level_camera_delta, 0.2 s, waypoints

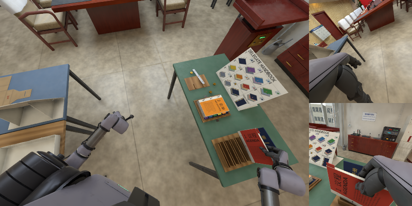R 655 694 -1, -4 87 49, 96 -10 25, 1, tips 14 36 124, 21 52 125, 5 51 125, -11 50 122, -29 50 109. L -249 803 206, 4 100 5, 72 0 -69, 96, tips 15 12 123, 26 -105 124, 5 -106 125, -16 -106 122, -40 -102 103. Base. Camera 878, 0 92 39, 100 0 0

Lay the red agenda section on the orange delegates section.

R488463546510500506499t506539477i498479488m500489494r501491496l500497499 L500500500 B500500500
